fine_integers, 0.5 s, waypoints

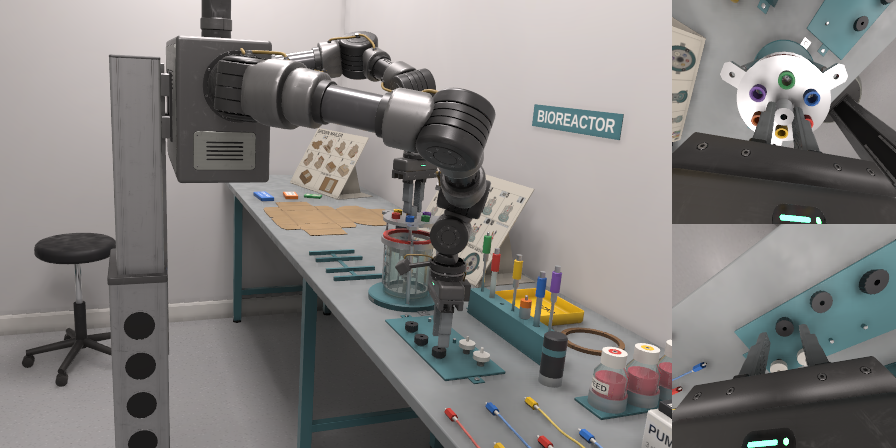R 445 -351 54, -1 0 -100, 26 97 0, 42. L 520 -13 233, 0 0 -100, -92 -38 0, 24. Base. Camera -116 -1385 552, 30 92 -24, 95 -30 5
44507,-35078,5387,-4122,-31087,-58,4204,52012,-1258,23327,26107,-17422,12,2389,0,0,0

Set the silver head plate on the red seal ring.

44437,-35061,5435,-4122,-31097,-58,4204,51923,-1265,22228,26115,-17425,17,1217,6,0,-2
